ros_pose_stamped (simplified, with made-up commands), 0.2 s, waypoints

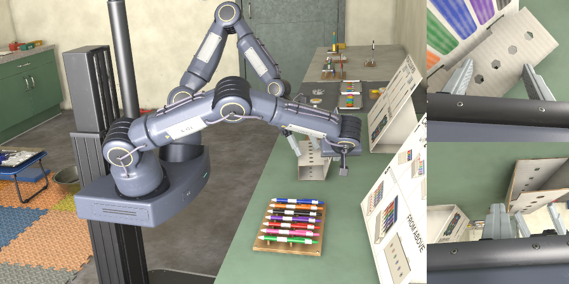R 596 105 82, -20 74 -64, -97 -26 0, 0. L 495 192 68, 48 -31 -82, -58 -81 -3, 70. Base. Camera 734 -1239 640, -35 87 -34, 94 34 -8
right_pose: {position: {x: 0.5960, y: 0.1051, z: 0.0819}, orientation: {x: -0.717, y: 0.553, z: 0.337, w: 0.258}}
right_gripper: {position: 0.0000}
left_pose: {position: {x: 0.4946, y: 0.1918, z: 0.0680}, orientation: {x: 0.908, y: -0.294, z: 0.288, w: 0.078}}
left_gripper: {position: 0.0699}
base: {forward: 0.0000, left: 0.0000, turn_left: 0.000}

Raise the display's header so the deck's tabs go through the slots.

right_pose: {position: {x: 0.5879, y: 0.1040, z: 0.0811}, orientation: {x: -0.717, y: 0.553, z: 0.337, w: 0.258}}
right_gripper: {position: 0.0002}
left_pose: {position: {x: 0.4940, y: 0.1917, z: 0.0623}, orientation: {x: 0.913, y: -0.294, z: 0.270, w: 0.081}}
base: {forward: -0.0003, left: 0.0000, turn_left: 0.000}
